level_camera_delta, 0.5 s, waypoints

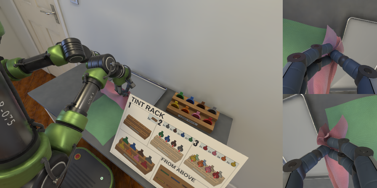R -48 506 495, 9 99 13, -69 16 -71, 0, tips 0 -8 146, 12 4 146, -12 3 147. L -192 507 592, 9 99 13, 47 -16 87, 0, tips 0 9 146, 12 -4 147, -12 -3 147. Base. Camera 661, 5 72 69, 100 -7 0

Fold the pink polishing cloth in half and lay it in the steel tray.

R538581558497500502500t500510495i500493497m500492496 L537581558497500502500t500490496i500508497m500507497 B499501500
